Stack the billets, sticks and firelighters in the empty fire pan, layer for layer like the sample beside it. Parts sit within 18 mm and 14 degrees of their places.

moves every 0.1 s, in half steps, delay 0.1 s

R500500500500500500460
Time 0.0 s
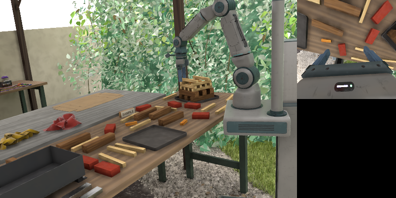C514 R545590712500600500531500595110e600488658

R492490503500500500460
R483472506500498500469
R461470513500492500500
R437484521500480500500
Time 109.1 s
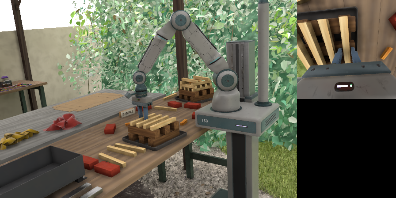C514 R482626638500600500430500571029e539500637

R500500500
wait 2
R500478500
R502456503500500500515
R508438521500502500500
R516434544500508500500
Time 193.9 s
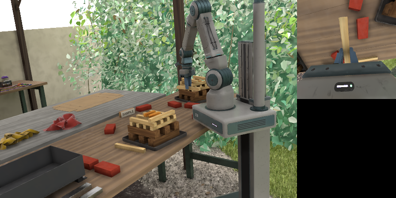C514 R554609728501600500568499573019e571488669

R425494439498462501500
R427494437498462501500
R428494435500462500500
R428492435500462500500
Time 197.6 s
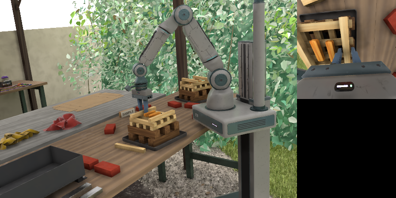C514 R483617638500600500430500571029e543494647

R502476499
R501450502500502500515
R504426514500506500500
R506418527500512500500
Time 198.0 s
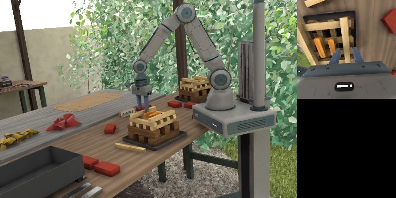C514 R483610638500600500430500572044e547492646

R511426543500524500500
R516442551500534500500
R520458558500538500500
R523472561500540500500
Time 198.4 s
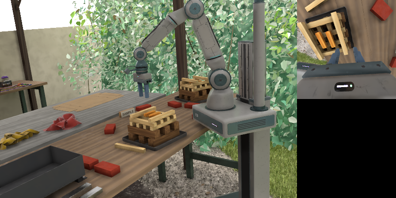C514 R486595647500600500445500584044e558488647

R528482563500540500500
R530488562500540500500
R534494561499538498500
R536498560501538497500
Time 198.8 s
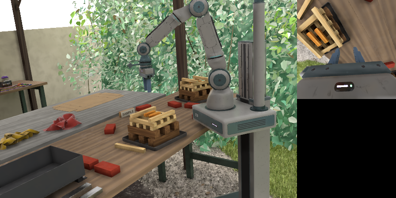C514 R491592660500600500472500596044e565486649

R538502559502538499500
R539504558500540500500
R543506556500540500500
R544510555500538500500
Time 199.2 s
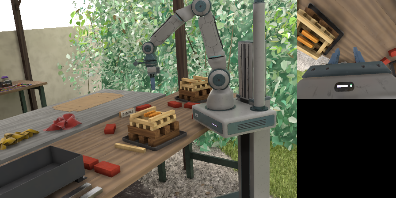C514 R500592673501600500500500600044e569485650

R545512552500538500500
R547514551500538500500
R548514550502538499500
R550516549502540499500
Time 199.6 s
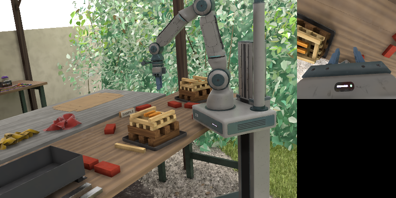C514 R509595684500600500528500596044e573485651

R551516546500540500500
R550518544500538500500
R553518542500538500500
R555520541500538500500
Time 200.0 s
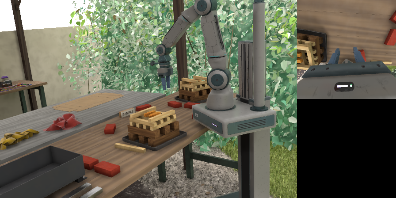C514 R520599693500600500554500584044e575484652

R556520540500540500500
R557520537502540499500
R558520534502538499500
R558520534500538500500
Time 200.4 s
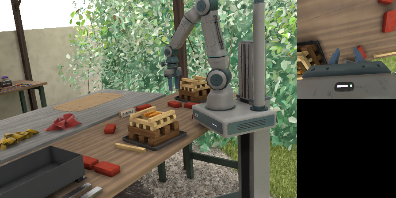C514 R532603702500600500576500565044e576484654

R558520532500538500500
R560520531500538500500
R562520527500540500500
R562522527500540500500
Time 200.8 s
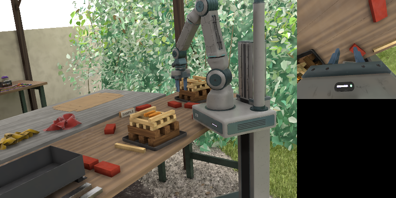C514 R545607708500600499591500541044e577485656

R563522524499538498500
R563520524501538497500
R563520521502538499500
R564520519500538500500
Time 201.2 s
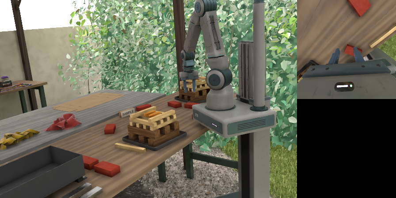C514 R558611713500600499599500514044e576485659

R566520515500540500500
R566518515500540500500
R567518512500538500500
R567518512500538500500e506506525
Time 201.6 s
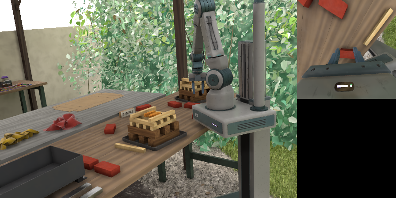C514 R572616716500600499599500485044e575486664

R567518509502540499500
R569516504499540498500
R569514501499538498500
R569514501500536500500
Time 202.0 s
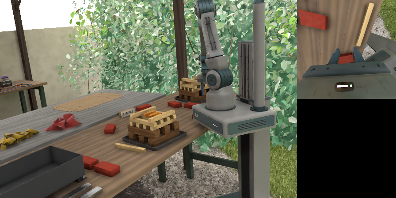C514 R586619718500600499590500457044e577487669

R573512496502532499500
R571510493502526499500
R560506490500516500500
R545504493
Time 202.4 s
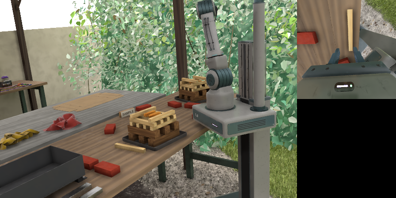C514 R601622717500600500579500439044e579488674

R524502497
hold
R500500500
hold
R501504502
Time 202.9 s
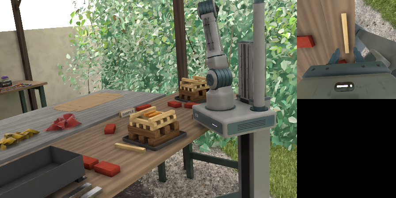C514 R605622716500600499578500438044e581489676

R504522510
R508544516
R511568521
R513580520
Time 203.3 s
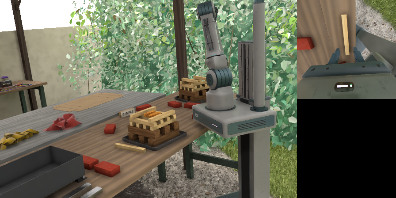C514 R606627718500600499578500438044e581491682

R509580513
R503568505
R500550500
R500534500
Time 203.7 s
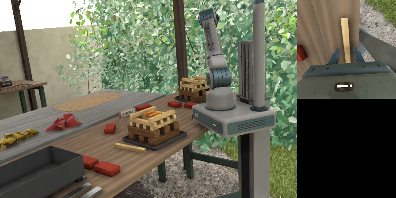C514 R608643721500600499578500438044e587501700

R500518500
hold
hold
R500498500500500500469
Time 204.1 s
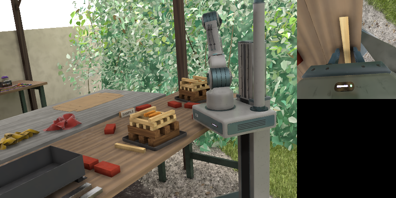C514 R608648721500600499578500438044e591504704

hold
R500500500
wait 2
R500500500502500499493
hold
